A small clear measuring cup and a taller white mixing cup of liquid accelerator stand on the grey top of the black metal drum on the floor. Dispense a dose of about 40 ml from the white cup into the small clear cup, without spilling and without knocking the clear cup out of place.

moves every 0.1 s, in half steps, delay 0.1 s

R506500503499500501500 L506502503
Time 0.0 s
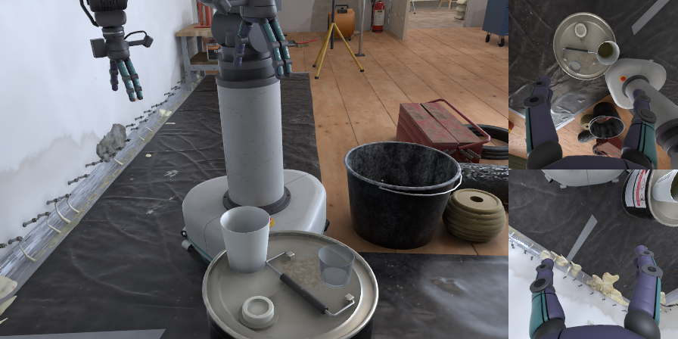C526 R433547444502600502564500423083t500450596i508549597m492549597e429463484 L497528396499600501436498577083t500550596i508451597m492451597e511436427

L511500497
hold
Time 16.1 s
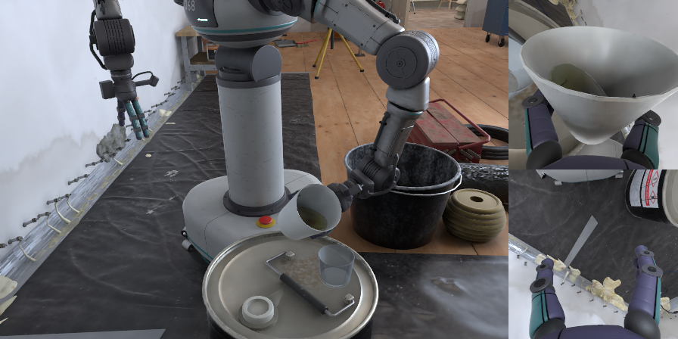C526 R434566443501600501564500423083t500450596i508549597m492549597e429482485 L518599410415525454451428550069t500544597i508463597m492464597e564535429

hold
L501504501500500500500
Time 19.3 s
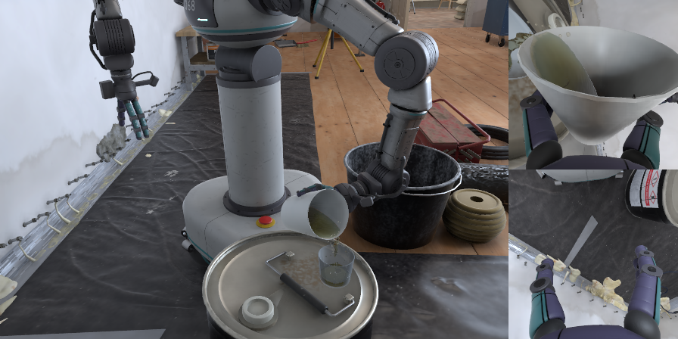C526 R434566443501600501564500423083t500450596i508549597m492549597e429482485 L519598409411521459466410528069t500543596i508463597m492464597e563535428

hold
hold
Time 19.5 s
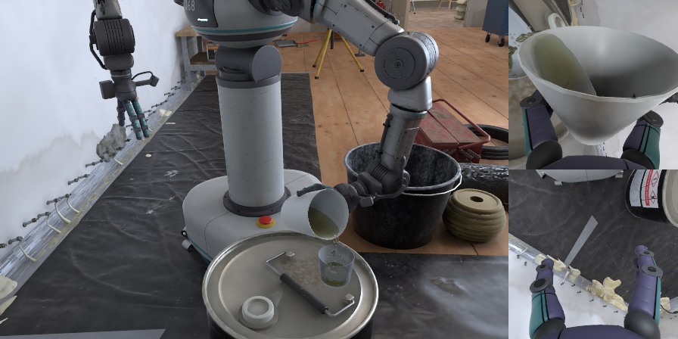C526 R434566443501600501564500423083t500450596i508549597m492549597e429482485 L519598409411521459466410528069t500543596i508463597m492464597e563535428

hold
hold
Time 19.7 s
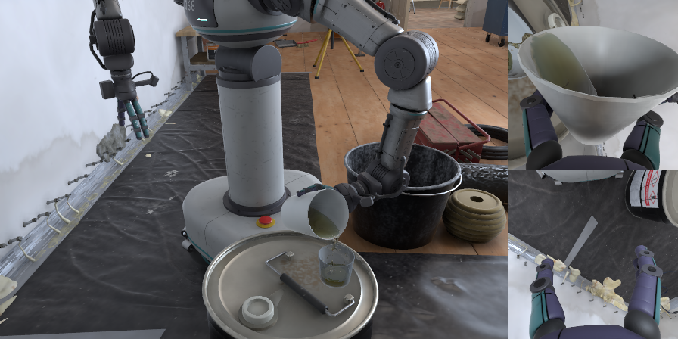C526 R434566443501600501564500423083t500450596i508549597m492549597e429482485 L519598409411521459466410528069t500543596i508463597m492464597e563535428

L501502499501500501500
L501500499503500503500
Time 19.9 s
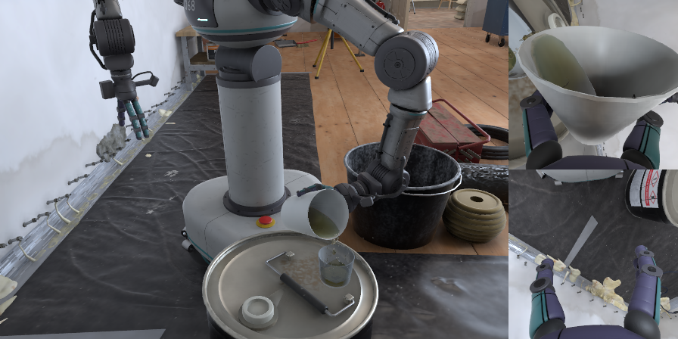C526 R434566443501600501564500423083t500450596i508549597m492549597e429482485 L519598409411521459466410528069t500543596i508463597m492464597e563535428

L503500500504500504500
L503500500506500503500
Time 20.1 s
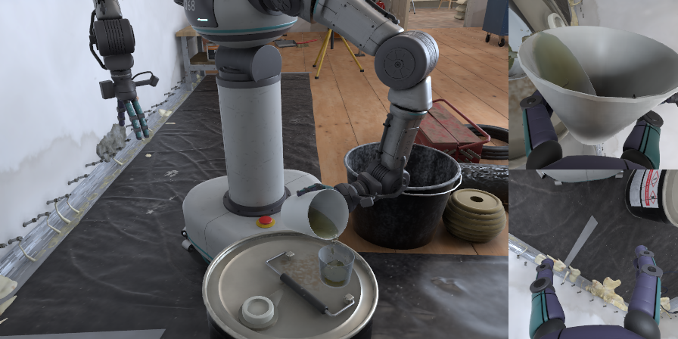C526 R434566443501600501564500423083t500450596i508549597m492549597e429482485 L519598409411520459467410527069t500543596i508463597m492464597e563535428

hold
hold
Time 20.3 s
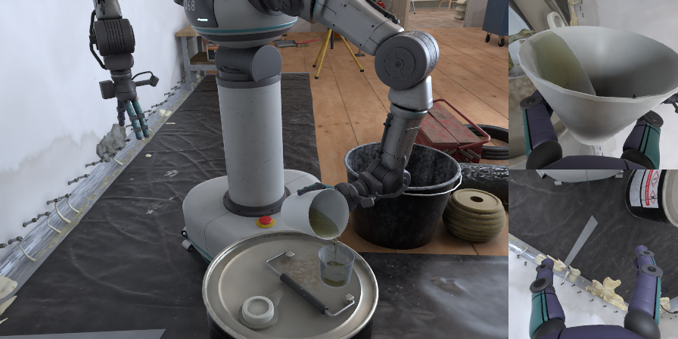C526 R434566443501600501564500423083t500450596i508549597m492549597e429482485 L519597409411520460468409526069t500543596i508463597m492464597e563535428

L503504500
hold
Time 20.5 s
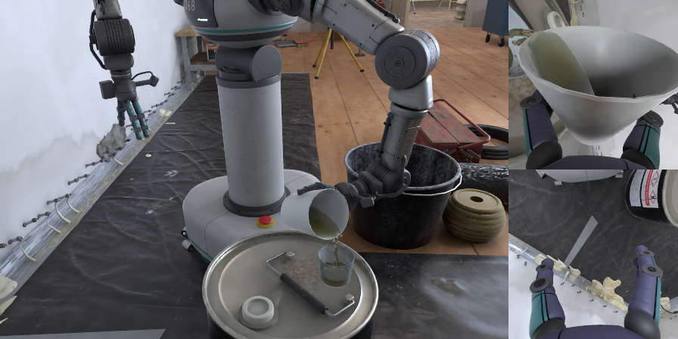C526 R434566443501600501564500423083t500450596i508549597m492549597e429482485 L519597409411520460468409525069t500543596i508463597m492464597e563534428

hold
hold
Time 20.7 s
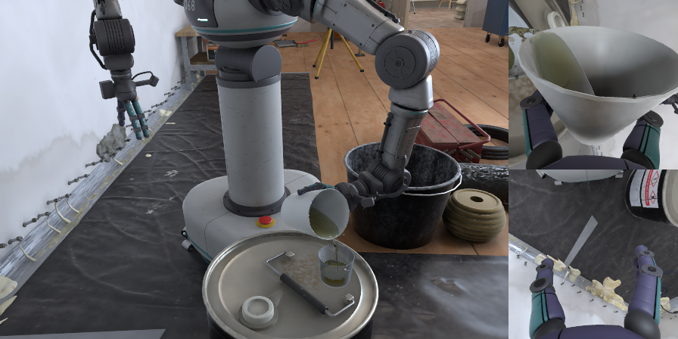C526 R434566443501600501564500423083t500450596i508549597m492549597e429482485 L519597409411520460468409525069t500543596i508463597m492464597e563534428

hold
hold
